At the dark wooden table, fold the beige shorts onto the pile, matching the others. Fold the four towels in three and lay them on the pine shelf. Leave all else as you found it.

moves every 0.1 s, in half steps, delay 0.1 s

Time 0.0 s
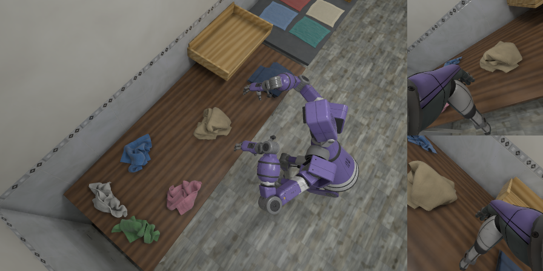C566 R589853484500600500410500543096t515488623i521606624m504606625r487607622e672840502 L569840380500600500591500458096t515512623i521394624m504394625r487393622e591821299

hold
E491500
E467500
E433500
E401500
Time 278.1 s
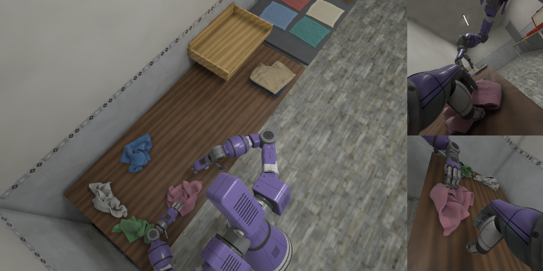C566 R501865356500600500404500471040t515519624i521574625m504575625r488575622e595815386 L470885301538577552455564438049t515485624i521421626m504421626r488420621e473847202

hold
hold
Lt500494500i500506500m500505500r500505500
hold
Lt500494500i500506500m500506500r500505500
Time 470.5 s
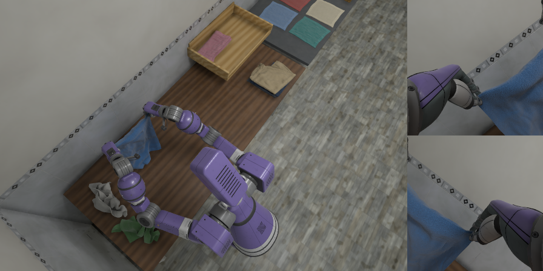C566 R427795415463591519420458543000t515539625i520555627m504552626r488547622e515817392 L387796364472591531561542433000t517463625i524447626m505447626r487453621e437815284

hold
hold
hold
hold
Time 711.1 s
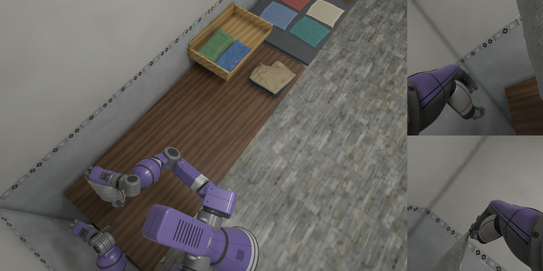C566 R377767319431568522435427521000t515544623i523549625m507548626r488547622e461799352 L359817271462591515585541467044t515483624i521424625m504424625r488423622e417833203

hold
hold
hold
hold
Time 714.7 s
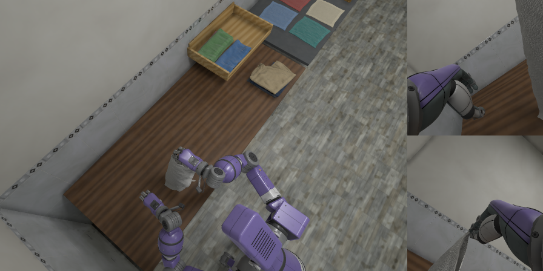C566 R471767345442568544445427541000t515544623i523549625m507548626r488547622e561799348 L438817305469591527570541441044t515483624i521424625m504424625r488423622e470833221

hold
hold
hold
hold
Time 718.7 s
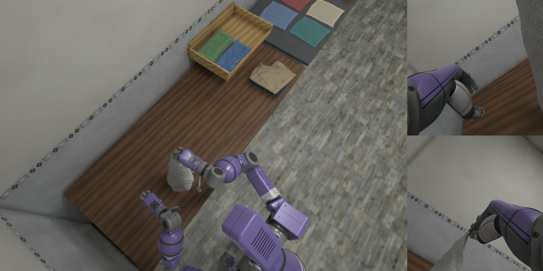C566 R471767345442568544445427541000t515544623i523549625m507548626r488547622e561799348 L438817305469591527570541441044t515483624i521424625m504424625r488423622e470833221

hold
hold
hold
hold
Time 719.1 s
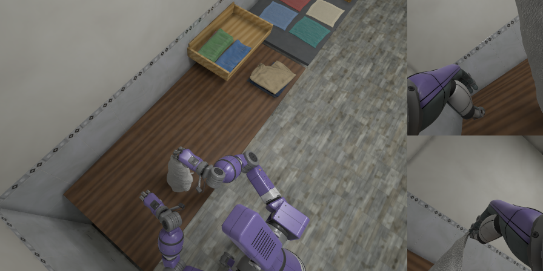C566 R471767345442568544445427541000t515544623i523549625m507548626r488547622e561799348 L438817305469591527570541441044t515483624i521424625m504424625r488423622e470833221

hold
hold
hold
hold
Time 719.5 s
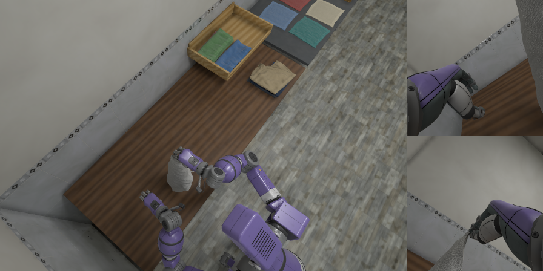C566 R471767345442568544445427541000t515544623i523549625m507548626r488547622e561799348 L438817305469591527570541441044t515483624i521424625m504424625r488423622e470833221

hold
hold
hold
hold
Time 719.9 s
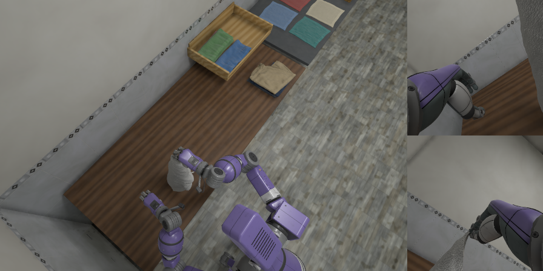C566 R471767345442568544445427541000t515544623i523549625m507548626r488547622e561799348 L438817305469591527570541441044t515483624i521424625m504424625r488423622e470833221

hold
hold
hold
hold
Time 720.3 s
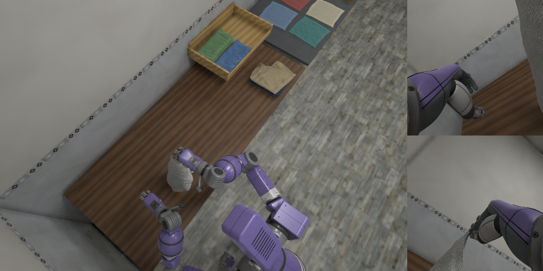C566 R471767345442568544445427541000t515544623i523549625m507548626r488547622e561799348 L438817305469591527570541441044t515483624i521424625m504424625r488423622e470833221

hold
hold
hold
hold
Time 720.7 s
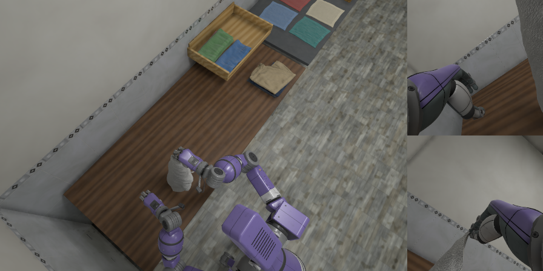C566 R471767345442568544445427541000t515544623i523549625m507548626r488547622e561799348 L438817305469591527570541441044t515483624i521424625m504424625r488423622e470833221

hold
hold
hold
hold
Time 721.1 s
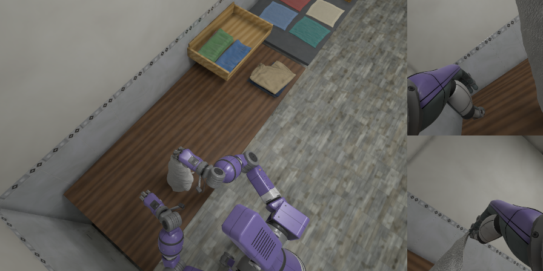C566 R471767345442568544445427541000t515544623i523549625m507548626r488547622e561799348 L438817305469591527570541441044t515483624i521424625m504424625r488423622e470833221

hold
hold
hold
hold
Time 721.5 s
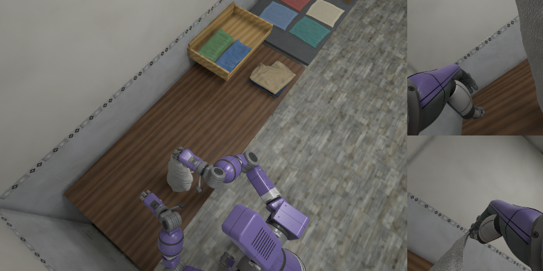C566 R471767345442568544445427541000t515544623i523549625m507548626r488547622e561799348 L438817305469591527570541441044t515483624i521424625m504424625r488423622e470833221

hold
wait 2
R495500497500506500500 L509504498508496497500t500502500i500498500m500498500r500498500
R489500493500510500500 L516508495516492495500t500503500i500497500m500497500r500497500
R488500491500512500500 L519510492519490492500
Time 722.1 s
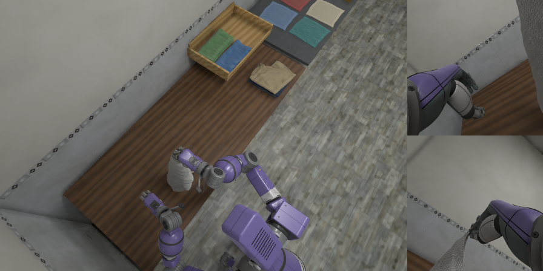C566 R470767344443568545447427543000t515544623i523549625m507548626r488547622e558799347 L439817305470591530571542444046t515484624i521423625m504423625r488423622e471835221

R489498493500512500500 L519510492519490492500
R489498493500512500500 L522510496519490492500
R488500491499512498500 L520510497519490492500
R487500493499512498500 L519512495519490492500
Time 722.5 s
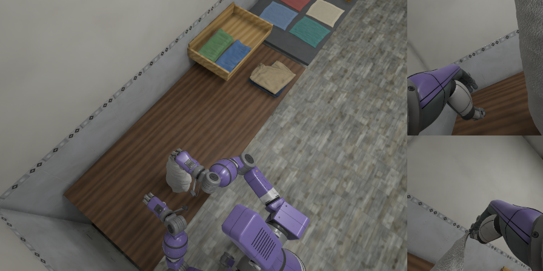C566 R468767343446568549450427547000t515544623i523549625m507548626r488547622e555797345 L443819304472587539577545455049t515486624i521421625m504421625r488421622e474840219

R487498493500512500500 L521512494519490492500
R489500493500512500500 L521510494519492492500
R489500493500512500500 L521510494519492492500
R488500491500510500500 L519512495519490492500
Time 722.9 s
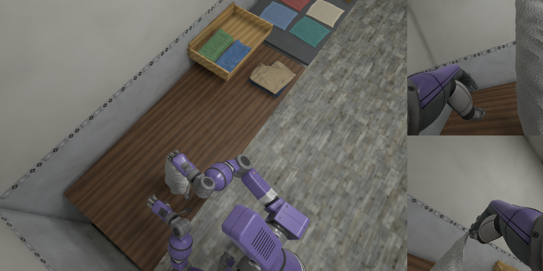C566 R466767342452569554454428552000t515544623i523549625m507548626r488547622e550795341 L448821303474582551582546467050t515486624i521421625m504421625r488421622e479847218

R487500493500512500500 L519512495519490492500
R489500493500512500500 L522512496519490492500
R489500493500512500500 L522510496519490492500
R488500494500512500500 L520510497518490494500
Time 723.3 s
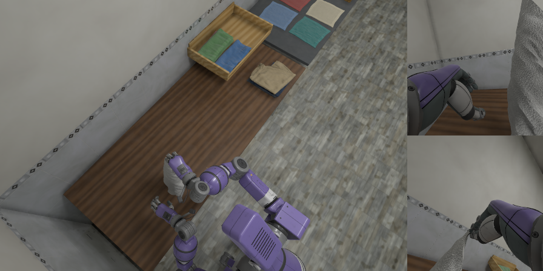C566 R463767340457569558459428555000t515544623i523549625m507548626r488547622e545793337 L452823302474575561587545481050t515486624i521421625m504421625r488421622e485854217

R488498491500510500500 L519512495518490494500e525524493
R488498491500512500500 L521512494519490492500
R488500491500512500500 L521512494519492492500
R488500494499512498500 L520512497519492492500
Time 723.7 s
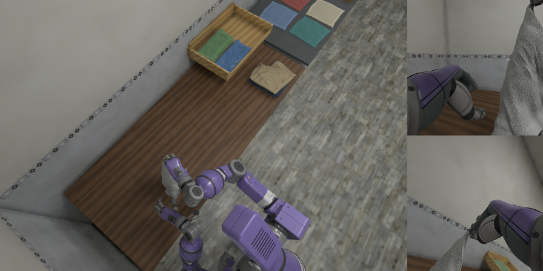C566 R461767338463569562464428559000t515544623i523549625m507548626r488547622e540790331 L458825301473566570591542496050t515486624i521421625m504421625r488421622e493862216

R488498494500512500500 L520512497518490494500
R488500491500510500500 L522512496519490492500
R488500491500510500500 L521512494519490492500
R488500494498512501500 L519510495519490492500e535520496
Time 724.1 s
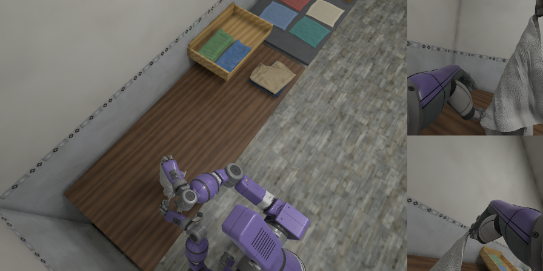C566 R458767337468570564469428563000t515544623i523549625m507548626r488547622e536788326 L462828301471556577593536508050t515486624i521421625m504421625r488421622e502868215

R487500493498512501500 L520510497519490492500e523512490
R487500493500512500500e487480474 L520512497518490494500e515510486
R489500493500512500500e490476475 L522512496518490494500e520512487
R489498493500510500500e489478473 L522512496519492492500e519510488
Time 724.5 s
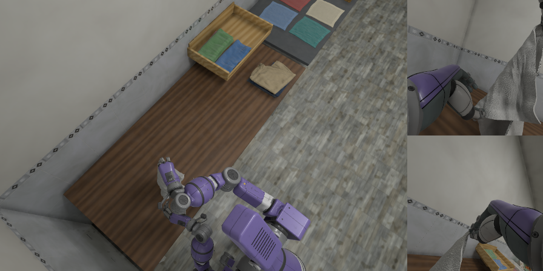C566 R456767336473570566474429565000t515544623i523549625m507548626r488547622e534785321 L466829300468548582593530519050t515486624i521421625m504421625r488421622e505870214

R489498493499510498500e488480471 L520512497519492492500e513508487
R487500493499512498500e488482469 L520512497519490492500e518508491
R487500493500512500500e487482464 L520512497519490492500e519508492
R488500491500512500500e489482466 L520512497519490492500e514506492
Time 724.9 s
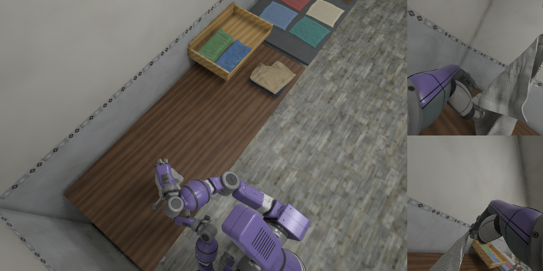C566 R453767334481571568480429568000t515544623i523549625m507548626r488547622e530780313 L471832299464535586593520531050t515486624i521421625m504421625r488421622e511872211

R489500493500510500500e489484463 L522514496519490492500e517506492
R487498493500510500500e488484459 L522512496519492492500e515506493
R488502494500510500500e487488457 L522512498517492492500e508504497
R495508497500506500500e494496479 L512514503509494495500e503500498
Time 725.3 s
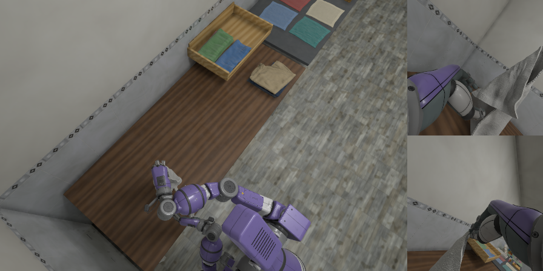C566 R451767333486571569486429569000t515544623i523549625m507548626r488547622e528777304 L476834298459525588591509540050t515486624i521421625m504421625r488421622e513874209

R499518498500502500500e498504501 L506516508
R501522502e501508512 L503518510
R501524502e503506513 L502516509
R500522500e503504510 L503516508
